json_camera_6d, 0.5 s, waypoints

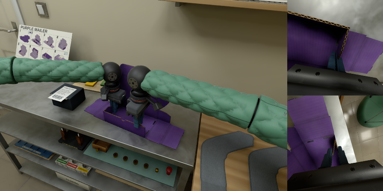R -21 112 698, -5 82 57, -47 49 -74, 20. L -144 71 843, -3 81 58, -89 -29 36, 2. Base. Camera 563, 5 -82 -57
{"right": {"position": [-0.021, 0.112, 0.698], "rotation": [0.883, 0.300, -0.360, -0.467, 0.488, -0.738], "gripper": 0.020}, "left": {"position": [-0.144, 0.071, 0.843], "rotation": [-0.459, 0.503, -0.732, -0.888, -0.288, 0.359], "gripper": 0.002}, "base": [0.000, 0.000, 0.000]}

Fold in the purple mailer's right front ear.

{"right": {"position": [0.015, 0.095, 0.686], "rotation": [0.868, 0.414, -0.275, -0.467, 0.490, -0.736], "gripper": 0.011}, "left": {"position": [-0.147, 0.085, 0.853], "rotation": [-0.464, 0.492, -0.736, -0.885, -0.300, 0.357], "gripper": 0.000}, "base": [0.000, 0.000, 0.000]}
